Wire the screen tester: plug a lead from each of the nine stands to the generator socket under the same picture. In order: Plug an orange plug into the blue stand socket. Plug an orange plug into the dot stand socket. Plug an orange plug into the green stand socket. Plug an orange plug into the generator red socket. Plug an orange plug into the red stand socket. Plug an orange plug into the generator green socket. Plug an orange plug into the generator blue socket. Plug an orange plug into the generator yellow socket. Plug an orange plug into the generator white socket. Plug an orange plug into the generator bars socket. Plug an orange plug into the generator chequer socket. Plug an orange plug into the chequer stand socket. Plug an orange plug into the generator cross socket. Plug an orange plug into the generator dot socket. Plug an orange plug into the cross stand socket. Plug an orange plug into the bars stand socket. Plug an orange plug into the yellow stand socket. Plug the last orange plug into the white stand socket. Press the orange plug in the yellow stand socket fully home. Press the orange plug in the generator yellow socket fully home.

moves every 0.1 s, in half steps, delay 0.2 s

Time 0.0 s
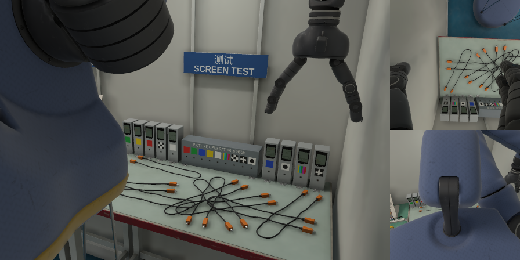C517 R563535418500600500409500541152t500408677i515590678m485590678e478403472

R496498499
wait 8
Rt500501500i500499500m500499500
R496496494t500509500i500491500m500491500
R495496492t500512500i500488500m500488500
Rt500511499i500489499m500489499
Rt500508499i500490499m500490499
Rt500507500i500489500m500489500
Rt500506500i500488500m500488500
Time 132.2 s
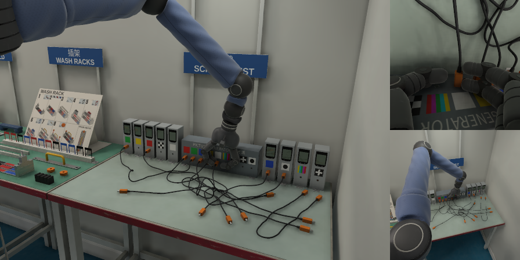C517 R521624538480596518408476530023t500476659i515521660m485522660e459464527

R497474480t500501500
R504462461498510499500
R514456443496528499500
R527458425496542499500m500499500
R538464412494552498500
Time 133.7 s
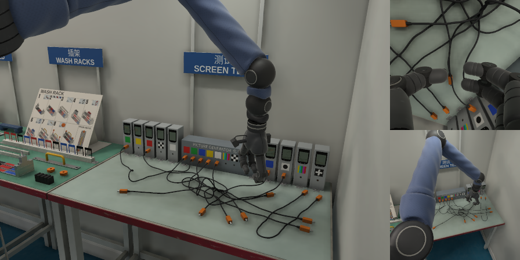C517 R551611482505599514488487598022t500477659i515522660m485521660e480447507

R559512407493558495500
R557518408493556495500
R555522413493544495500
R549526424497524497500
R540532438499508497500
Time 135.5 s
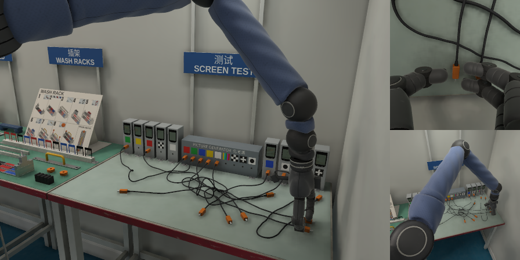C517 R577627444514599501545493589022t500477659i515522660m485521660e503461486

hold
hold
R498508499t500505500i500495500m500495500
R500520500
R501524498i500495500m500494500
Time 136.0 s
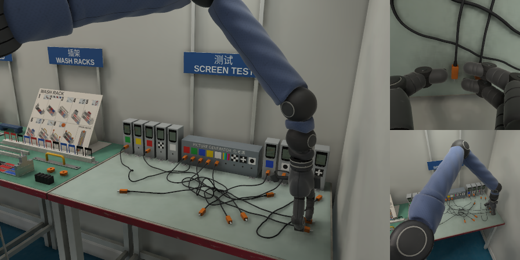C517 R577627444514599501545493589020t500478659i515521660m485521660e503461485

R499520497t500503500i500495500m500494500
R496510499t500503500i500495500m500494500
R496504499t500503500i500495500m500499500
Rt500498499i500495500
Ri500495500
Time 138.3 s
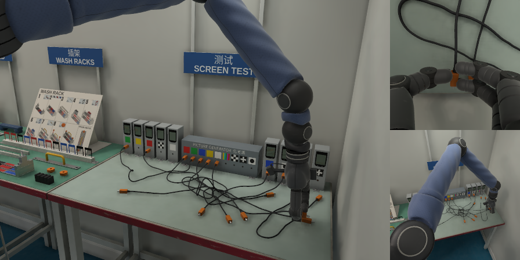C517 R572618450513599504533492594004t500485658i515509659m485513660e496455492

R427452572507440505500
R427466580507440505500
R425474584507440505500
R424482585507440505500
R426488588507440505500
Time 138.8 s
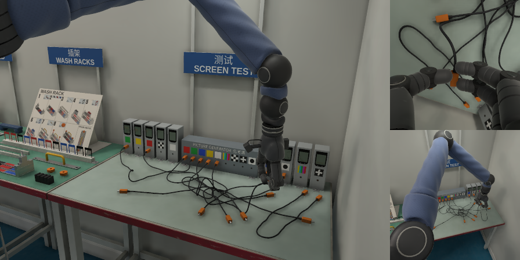C517 R553606470506599515479487597004t500485658i515509659m485513660e481447505

R429498589507440505500
R434504593508440503500
R438512595509442503500
R442518596507442505500
R450526597507440505500
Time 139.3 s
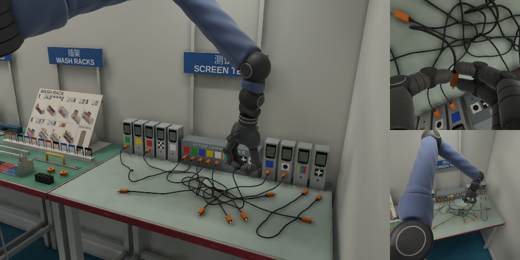C517 R534606496494598521431481570004t500485658i515509659m485513660e469448516

R458532598508444503500
R469538591506462502500
R482540581504482501500
R494538564502494501500
R501534549
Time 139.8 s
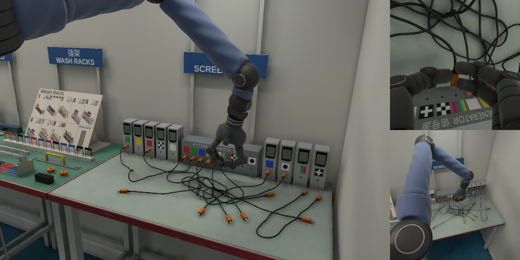C517 R524617521483597519409477535004t500485658i515509659m485513660e462457524

R507526534
R507518522
R502508511
hold
hold
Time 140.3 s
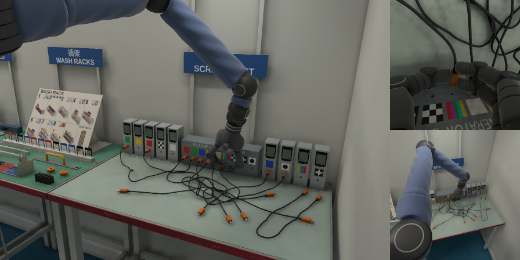C517 R525624531482596519409476535004t500485658i515509659m485513660e463463525

hold
hold
hold
R501496503500498500500
R504496506
R505496508500498500500
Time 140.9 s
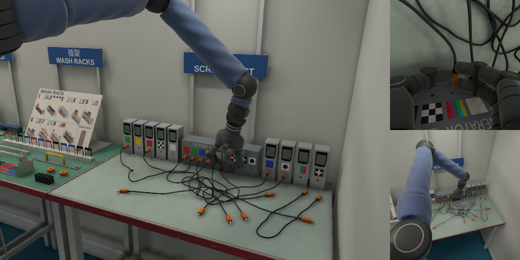C517 R525624531483596520409476535004t500485659i515509659m485513660e463463525

R505496508
R503496510
R501496509
R503496510
R502498511
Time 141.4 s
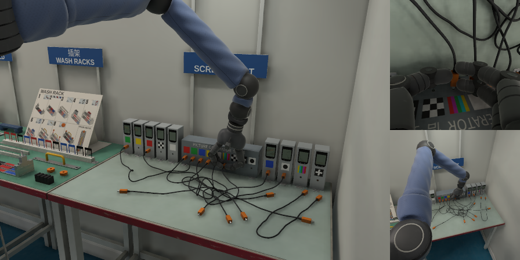C517 R527624534482596519409476534004t500485659i515509659m485513660e463464525

R504498512
R505496515
R503498514
R504498512
hold
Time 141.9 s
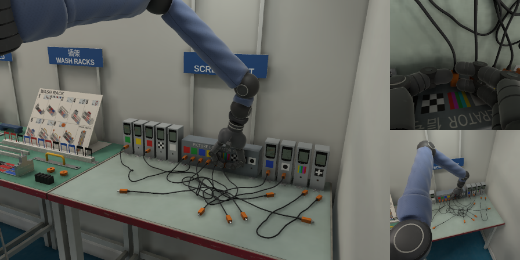C517 R528624535482596519409476534004t500485658i515509659m485513660e464464524

hold
hold
R501498504
R498496499
R497496497
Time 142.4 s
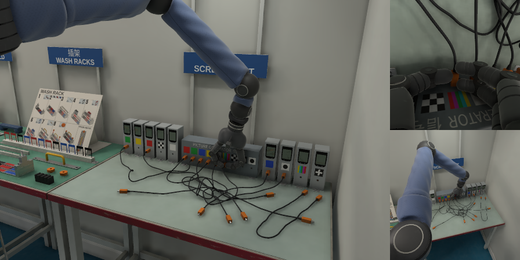C517 R528624535482596520409476534004t500485658i515509659m485513660e464464524

R497498497
R497496497
hold
hold
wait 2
Rt500513491i500492494m500489494
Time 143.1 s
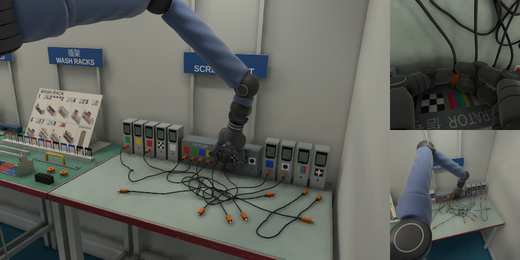C517 R528624535482596520409476534004t500485659i515509659m485513660e464464525

Rt500501498i500503499m500500498
Rt500493501i500511501m500507500
Rt500491501i500512501m500508500
Rt500492501i500511502m500508501
Rt500497500i500505501m500504501
Ri500501500m500501500
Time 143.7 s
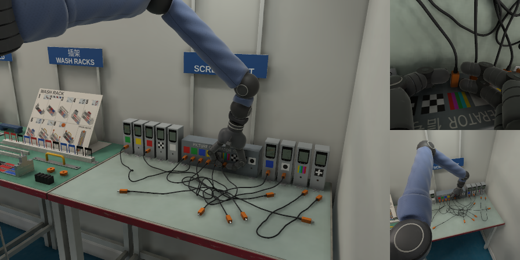C517 R528624535482596519409476534021t500477659i515521660m485521660e464464524

R497496497
R495484490500496500500
R494472481500490500500
R494468475501474498500
R494470470501456498500
R495472466501440498500
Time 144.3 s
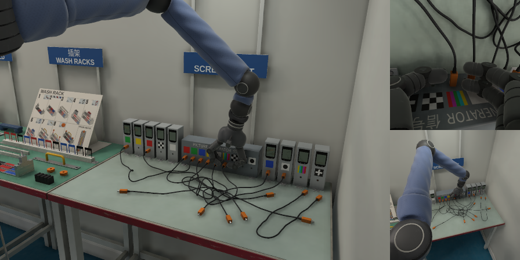C517 R527620533481597518407477528023t500476659i515522660m485522660e462462525

R495474460503430499500
R495476456503428499500
R495480454501428498500
R496482452501426496500e484534515
R494484453501428498500e494512506
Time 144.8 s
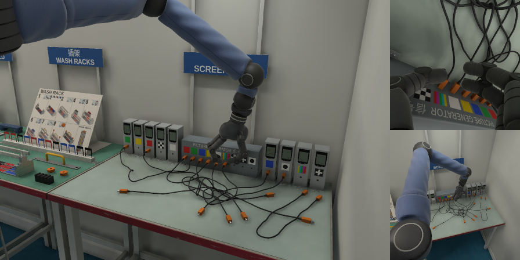C517 R526614522476597507407479470023t500476659i515522660m485522660e456468530

R494486451501428498500e491514507
R497488450503428499500
R497490450501428496500e475528516
R494492451501426496500e470516517
R494492451501426496500e468528518
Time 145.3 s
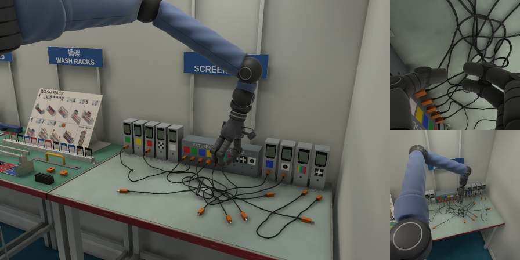C517 R525611510478597495441482421023t500476659i515522660m485522660e451471533

R495492449501428498500e465550521
R495496449502428501500e467560520
R495498449501428503500e473556516
R497500448501428503500
R497498448501426503500e485530507
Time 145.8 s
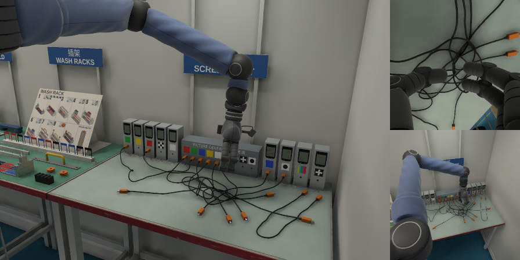C517 R525610496489598485511486402023t500476659i515522660m485522660e438482540

R495500449503426503500e492514504
R495502449503428503500e492528504
R497504448501428503500e490548505
R497504448501428503500
R496508447501428503500
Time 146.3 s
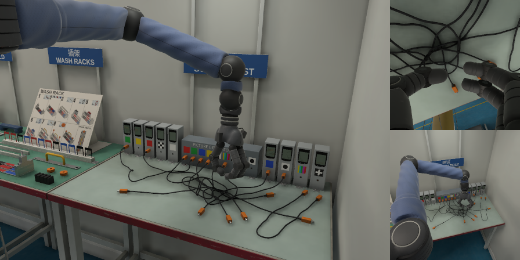C517 R524611482498598482571489431023t500476659i515522660m485522660e434490542

R497510450503428503500
R496510452503428503500
R497512450503430503500
R497518448501440503500
R499524449501454503500e533534484
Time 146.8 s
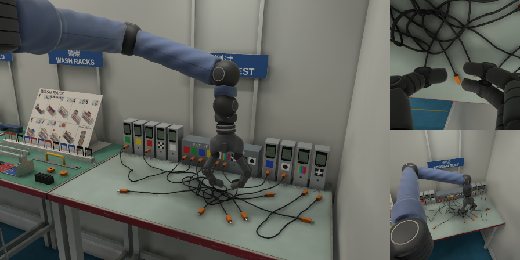C517 R524615469507599487599492491023t500476659i515522660m485522660e434503541

R499534451501476503500e536532483
R499538457
R498536471500500500500
R498528487
R498514495
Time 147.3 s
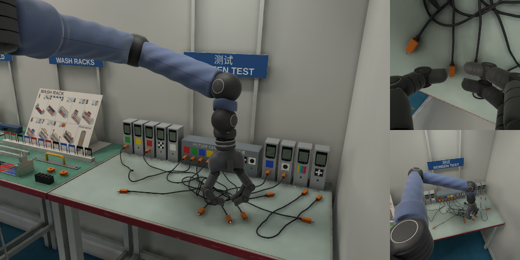C517 R525624457509599490598493519023t500476659i515522660m485522660e441512537

hold
hold
hold
hold
R497508497t500506500i500495500m500495500
R495520496501498498500
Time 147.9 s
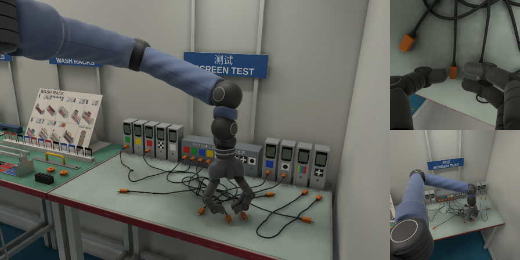C517 R524627456509599490598493519023t500476659i515522660m485522660e442514537

R497524497i500495500m500495500
R497520497t500503500i500495500m500495500
R497512497t500503500i500495500m500495500
R497504497t500503500i500495500m500495500
Rt500498499i500495500m500501500
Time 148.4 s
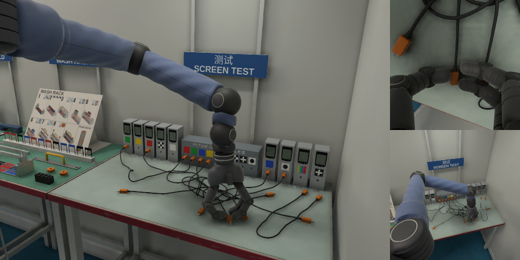C517 R524632456509599490598493519010t500483659i515515660m485516660e441517536

Ri500495500
R499500497t500500499i500500499m500499500
Rt500508496i500496497m500493497
Rt500515492i500491494m500488494
Rt500519489i500486492m500484492
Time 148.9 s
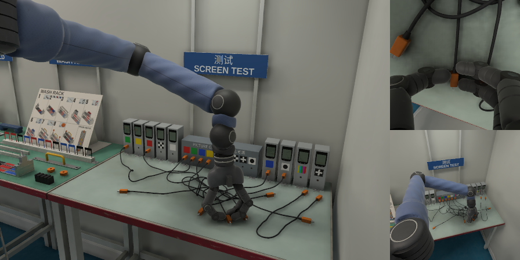C517 R524633456510599490598493519008t500482658i515510659m485515660e441518536

hold
Rt500518489
Rm500484492
Ri500486492
Rt500518488
hold
